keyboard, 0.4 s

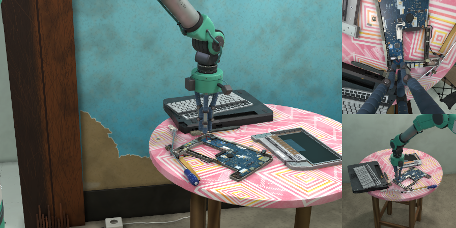R 119 768 1723, 0 100 0, -8 0 -100, 15. Camera 821, 0 39 92, 100 -1 0

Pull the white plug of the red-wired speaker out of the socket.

> d29 f15 w4 q17 z6
